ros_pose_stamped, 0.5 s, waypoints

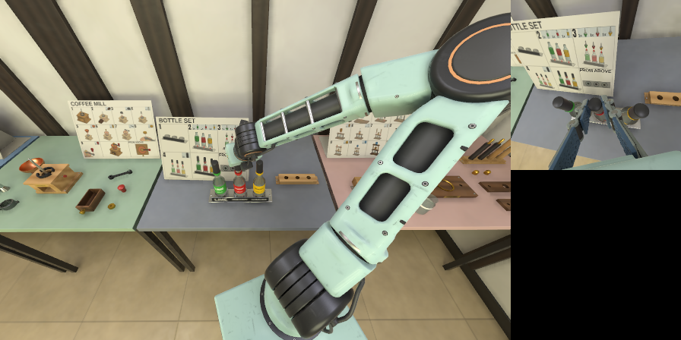R 485 -17 227, 59 -2 -81, -3 -100 0, 25. Base. Camera -6 106 731, 63 -25 -74, -37 -93 0
pose: {position: {x: 0.4851, y: -0.0170, z: 0.2274}, orientation: {x: 0.950, y: -0.016, z: 0.311, w: 0.003}}
gripper: {position: 0.0255}
base: {forward: 0.0000, left: 0.0000, turn_left: 0.000}

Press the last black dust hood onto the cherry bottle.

pose: {position: {x: 0.4852, y: -0.0169, z: 0.2144}, orientation: {x: 0.950, y: -0.016, z: 0.311, w: 0.003}}
gripper: {position: 0.0148}
base: {forward: 0.0001, left: 0.0002, turn_left: 0.000}
